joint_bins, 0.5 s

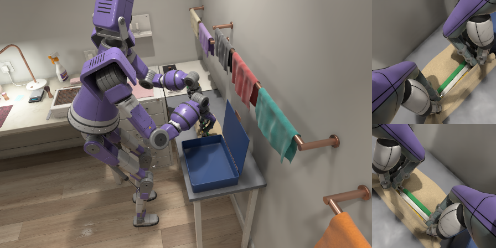R joints 44 19 -37 99 27 -87 25, 439 -67 783, -36 0 -93, 90 27 -35, 0, tips 14 38 125, 22 49 125, 4 49 125, -12 47 122. L joints 42 14 -33 98 21 -89 23, 438 54 783, -36 0 -93, -90 25 35, 0, tips 15 -37 125, 21 -49 125, 4 -47 126, -12 -47 122. Torso joints 459. Base. Camera 232 -1137 1757, 8 75 -65, 99 -16 -6

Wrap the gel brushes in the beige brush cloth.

139 122 128 109 134 125 122 0 128 128 128 128 128 128 128 128 128 128 128 128 139 123 130 109 134 126 123 0 128 128 128 128 128 128 128 128 128 128 128 128 128 128 128 128
